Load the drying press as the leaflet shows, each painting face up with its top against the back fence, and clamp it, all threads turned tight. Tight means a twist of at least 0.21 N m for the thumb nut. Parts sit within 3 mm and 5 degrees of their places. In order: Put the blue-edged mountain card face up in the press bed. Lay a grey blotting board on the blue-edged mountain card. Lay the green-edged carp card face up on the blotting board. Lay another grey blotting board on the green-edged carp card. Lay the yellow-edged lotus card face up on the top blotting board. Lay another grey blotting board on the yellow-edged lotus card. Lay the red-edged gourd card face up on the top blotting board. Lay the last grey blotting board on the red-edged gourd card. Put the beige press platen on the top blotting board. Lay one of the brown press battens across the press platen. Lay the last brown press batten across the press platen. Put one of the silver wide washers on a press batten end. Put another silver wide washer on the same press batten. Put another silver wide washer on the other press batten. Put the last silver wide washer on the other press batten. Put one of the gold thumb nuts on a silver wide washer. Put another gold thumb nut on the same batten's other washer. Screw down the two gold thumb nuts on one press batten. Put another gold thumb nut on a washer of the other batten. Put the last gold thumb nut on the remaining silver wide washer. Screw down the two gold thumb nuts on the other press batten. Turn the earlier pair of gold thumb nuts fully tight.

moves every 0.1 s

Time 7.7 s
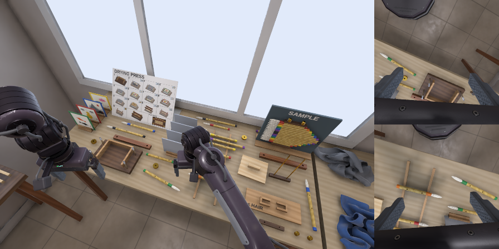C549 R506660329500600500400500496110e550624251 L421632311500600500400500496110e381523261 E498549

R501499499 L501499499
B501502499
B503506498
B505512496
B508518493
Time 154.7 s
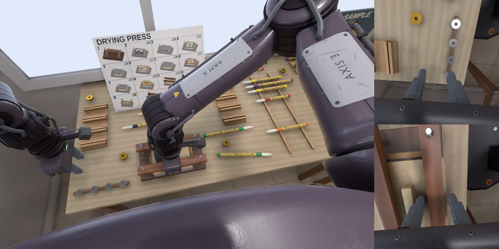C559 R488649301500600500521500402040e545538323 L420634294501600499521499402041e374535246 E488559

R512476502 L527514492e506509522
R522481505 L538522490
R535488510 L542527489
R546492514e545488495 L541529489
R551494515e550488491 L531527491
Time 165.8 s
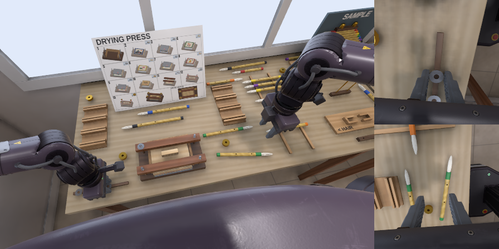C559 R566633326500600500521500402040e622542283 L431666286500600500521500402024e376555256 E488559

hold
L500498499
L500491499
L500480500
L502465501
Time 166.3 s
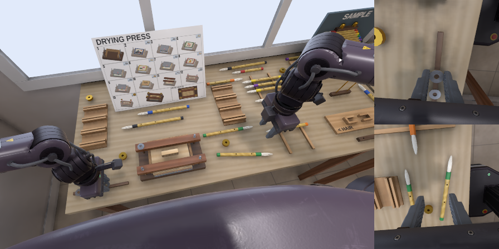C559 R566633326500600500521500402040e622542283 L431660286500600500521500402023e375553254 E488559

L506456502
L518461508
L530471515
L539481521e526491548
L545488524e533493551
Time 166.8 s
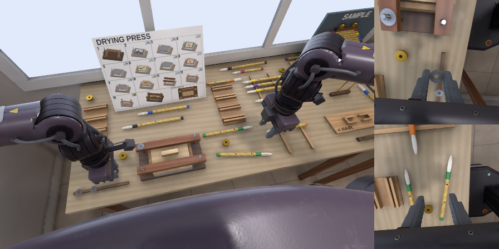C559 R566633326500600500521500402040e622542284 L445643294499600500521500402023e381547266 E488559

L547490524e537495547
R500499498 L547490522e541487543
L546489522e544486538
L546489524
L546491524e544492527
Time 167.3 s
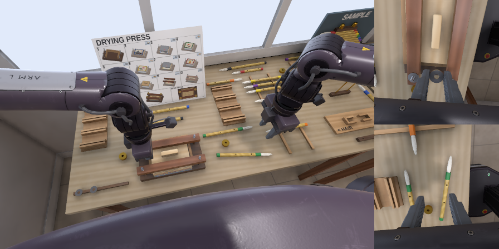C559 R566633326500600500521500402040e621542283 L471638308500600500521500402023e403542289 E488559

L546490524e547486523
L545490524e547491519
L545490523e548491515
L545491522e550488511
L543492522e547492507
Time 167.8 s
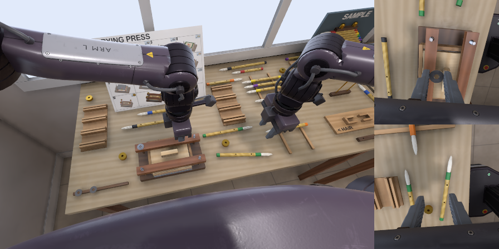C559 R566633325500600500521500402040e621542283 L497633322499600500521500402023e430535299 E488559

L535501518
L525510513
L512508506
L503502501
hold
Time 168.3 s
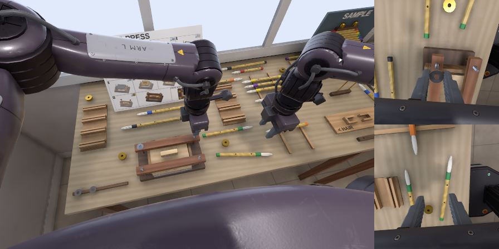C559 R565633325500600500522500402040e621542283 L506635327500600500521500402023e443537300 E488559

hold
hold
hold
L499505499
L499511499
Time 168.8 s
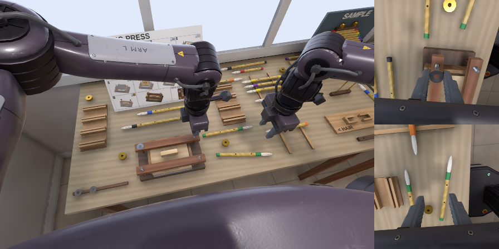C559 R565633325500600500521500402040e621542283 L506637327500600500521500402023e443537300 E488559

L499517499
L499519498
L499516498
L499511499
L499506499
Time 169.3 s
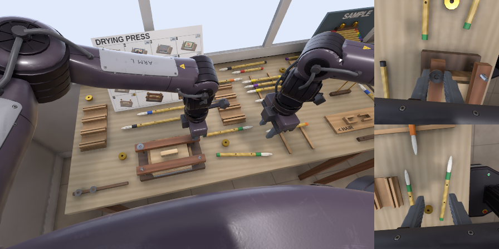C559 R565633325500600500521500402040e621542283 L506645327500600500521500402023e445542301 E488559

L499503499
hold
hold
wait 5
L499502499
L499504499500500500515
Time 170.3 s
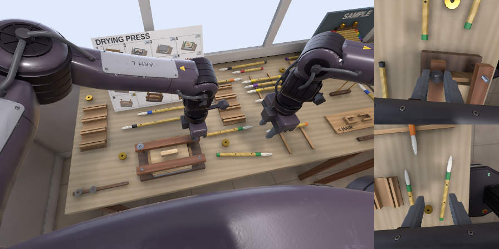C559 R565633325500600500521500402040e621542283 L506647327500600500521500402023e445543301 E488559

hold
hold
hold
hold
hold
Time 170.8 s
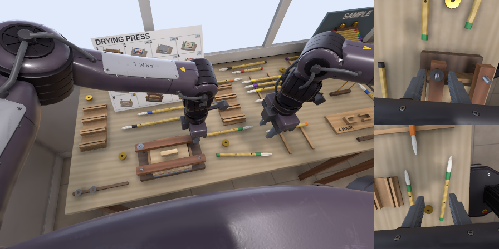C559 R565633325500600500521500402040e621542283 L506647327500600500521500402038e445544301 E488559

L499498498
L499490498
L498481498501500500506
L493471495
L485467491
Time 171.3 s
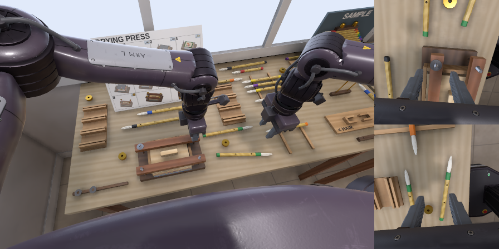C559 R565633325500600500522500402040e621542283 L504638326500600501521501402044e442539300 E488559

L472479486
L460495480
L454504477499499499500
L452507476
L451508475
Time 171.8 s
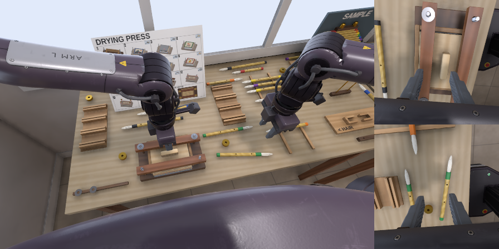C559 R565633325500600500522500402040e621542283 L481636315501600500521500402044e420535296 E488559

L452508475
L453508476e460496479
L452507476e463497476
L451507476
L451508476
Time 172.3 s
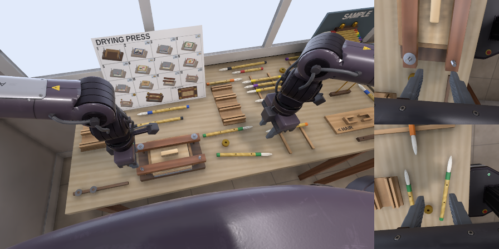C559 R566633326500600500521500402040e621542283 L455641301501600500521500402044e396535282 E488559

L452508476
L452507476e462512456
L453507476e462520448
L452509476e468520445
L454512477e475521445
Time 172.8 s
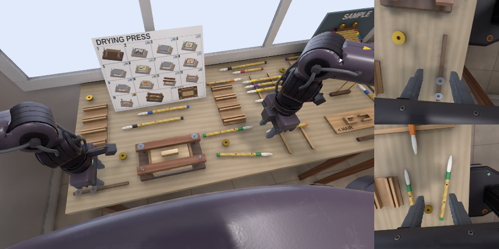C559 R566633326500600500521500402040e622543283 L429646289501600500521500402044e375543255 E488559

L459516479e482519449
L471516485
L484512492
L493506497
hold
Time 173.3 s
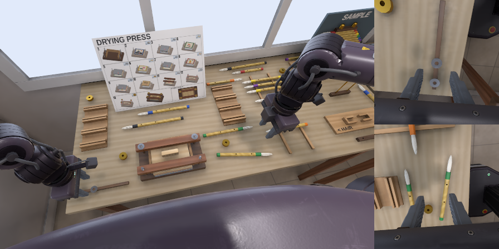C559 R566633326500600500521500402040e622542284 L418653283501600500521500402044e371548238 E488559

hold
hold
hold
L500500499
L501504499
L501511499
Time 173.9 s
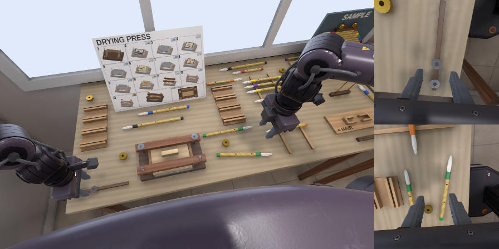C559 R566633326500600500521500402040e622542284 L418654283500600500521500402044e371548239 E488559

L501519499e502509508
L501527499501500501500e503516509
L501526499
L500519499
L500511499
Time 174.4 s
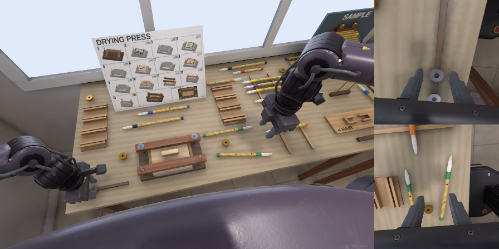C559 R566633326500600500521500402040e622542283 L418666283499600500521500402044e372554243 E488559

hold
hold
L500499499500500500460
L500499499500500500460
L500499499500500500460
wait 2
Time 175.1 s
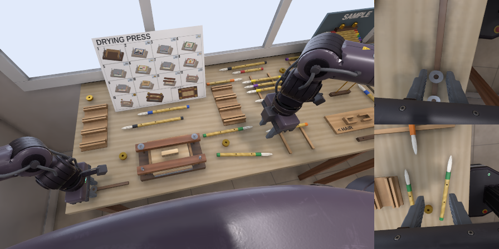C559 R566633326500600500521500402040e622542283 L418666283499600500521500402025e372554243 E488559

L500500499500500500468
hold
hold
L500498499
L500487499
L501475500
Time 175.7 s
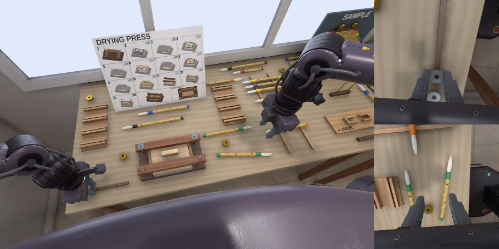C559 R566633326500600500521500402040e622542283 L419663283500600500521500402023e372554242 E488559

L509472502
L519474504
L532477508
L542479512
L546479513e520494551
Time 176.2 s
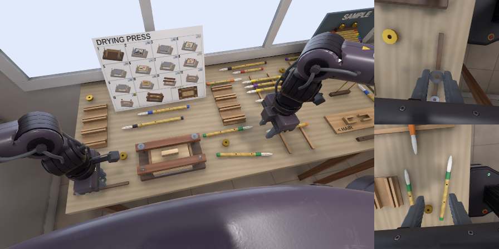C559 R566633326500600500521500402040e622542284 L434649288499600500521500402023e374551253 E488559

L548478512e524493551
Re499499501 L548477512e530486550
L547478511e534480547
L541480510e537475540
L534484509e531479529
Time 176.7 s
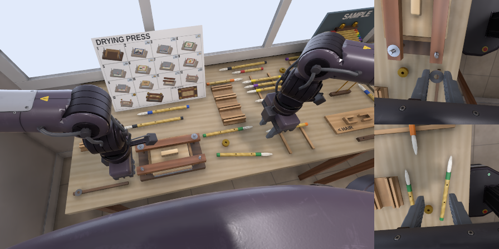C559 R566633326500600500521500402040e621541283 L459637295499600500521500402023e391541279 E488559

L521490506e519489516
L510495502
hold
hold
hold
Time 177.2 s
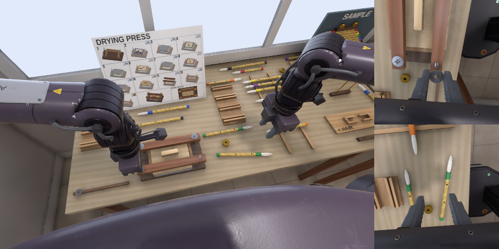C559 R566633326500600500522500402040e621541283 L463636296499600500521500402023e397539284 E488559

hold
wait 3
L499500499
hold
hold
L500506498
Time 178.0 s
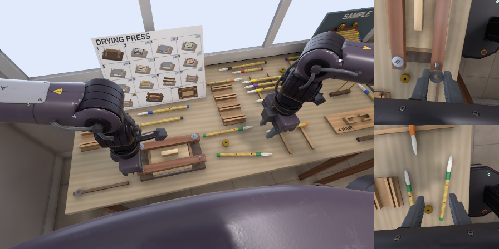C559 R566633326500600500521500402040e621541283 L463636296499600500521500402023e397539284 E488559

L500512498
L499516499
L499518499
L499516499
L499511499
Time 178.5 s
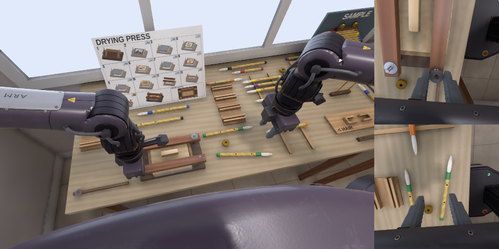C559 R566633326500600500521500402040e621541283 L463644296499600500521500402023e398544285 E488559

L499506499
L500503499
hold
hold
hold
L499501498
